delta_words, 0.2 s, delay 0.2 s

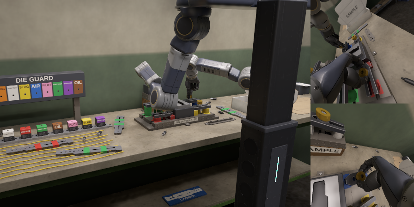R 201 403 1612, -1 100 0, 22 0 98, 23, tips 15 28 124, 24 65 125, 7 67 125, -10 42 56, -22 41 51. L 49 423 1416, 0 100 0, -84 0 -54, 22, tips 16 -28 124, 24 -65 125, 6 -66 125, -10 -41 57, -21 -40 52. Base. Camera 518, 0 27 96, 100 -1 0

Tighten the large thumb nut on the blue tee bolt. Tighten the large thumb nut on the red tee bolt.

R left 1 up 1 cw 49 close 15t503520494i499492498m499489496r499501499l500500500 L away 1 cw 51 close 15t499481494i499509497m500512496r499498498l500499499 B500500500
